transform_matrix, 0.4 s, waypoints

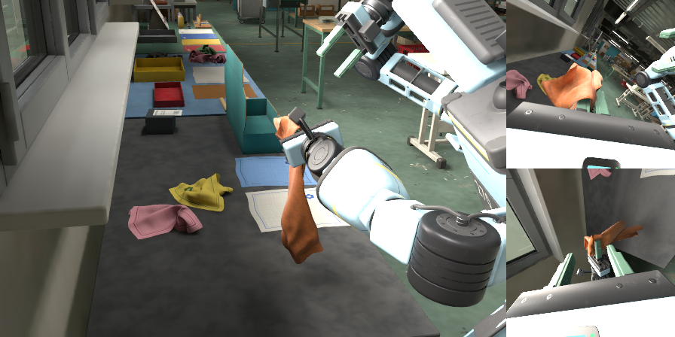R 462 -126 481, 62 35 -70, -62 -34 -71, 60. L 535 -34 357, 33 -94 0, -88 -31 35, 5. Base. Camera 553 1015 710, 6 -92 -40, -100 -7 2
right matrix: 0.491 -0.615 0.617 0.462 -0.871 -0.340 0.355 -0.126 -0.009 -0.711 -0.703 0.481; gripper: 0.060
left matrix: 0.332 -0.885 0.327 0.535 0.113 -0.307 -0.945 -0.034 0.936 0.351 -0.002 0.357; gripper: 0.005
base: 0.000 0.000 0.000

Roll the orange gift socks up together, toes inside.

right matrix: 0.488 -0.618 0.616 0.462 -0.873 -0.339 0.352 -0.126 -0.009 -0.709 -0.705 0.481
left matrix: 0.599 -0.731 0.326 0.536 0.206 -0.253 -0.945 -0.034 0.774 0.634 -0.001 0.356; gripper: 0.000
